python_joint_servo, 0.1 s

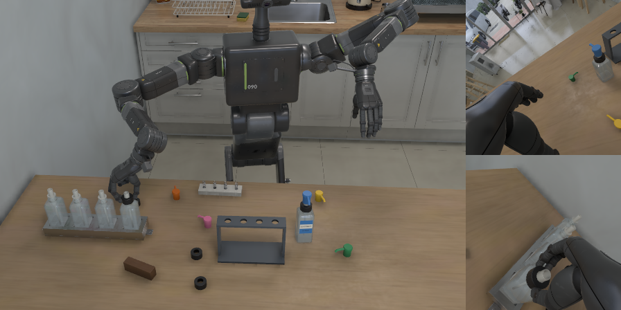R joints 81 59 -82 83 50 -101 106, 505 -494 1026, 1 0 -100, 7 -100 0, 29, tips 14 24 124, 25 68 126, 6 68 125, -10 41 57, -21 41 52. L joints -15 124 28 125 91 -55 58, 407 275 1186, 0 0 -100, -100 0 0, 96, tips 15 12 123, 21 -106 124, 4 -106 125, -13 -107 122, -28 -104 102. Torso joints 371. Base. Camera 1713 -219 2014, -82 5 -57, 7 100 -2
right.servo_j([1.409, 1.025, -1.423, 1.441, 0.868, -1.765, 1.854])
right.gripper.move(0.029)
right.move_thumb(0.014, 0.024, 0.124)
right.move_index(0.025, 0.068, 0.126)
right.move_middle(0.006, 0.068, 0.125)
right.move_ring(-0.010, 0.041, 0.057)
right.move_little(-0.021, 0.041, 0.052)
left.servo_j([-0.268, 2.161, 0.487, 2.188, 1.580, -0.959, 1.011])
left.gripper.move(0.096)
left.move_thumb(0.015, 0.012, 0.123)
left.move_index(0.021, -0.106, 0.124)
left.move_middle(0.004, -0.106, 0.125)
left.move_ring(-0.013, -0.107, 0.122)
left.move_little(-0.028, -0.104, 0.102)
torso.move(0.371)
base.move(0.000, 0.000, 0.000)

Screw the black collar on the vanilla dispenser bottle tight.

right.servo_j([1.400, 0.907, -1.378, 1.252, 0.902, -1.940, 2.074])
right.gripper.move(0.014)
right.move_thumb(0.017, 0.042, 0.119)
right.move_index(0.023, 0.058, 0.123)
right.move_middle(0.006, 0.060, 0.122)
right.move_little(-0.021, 0.042, 0.051)
left.servo_j([-0.266, 2.160, 0.488, 2.188, 1.581, -0.960, 1.012])
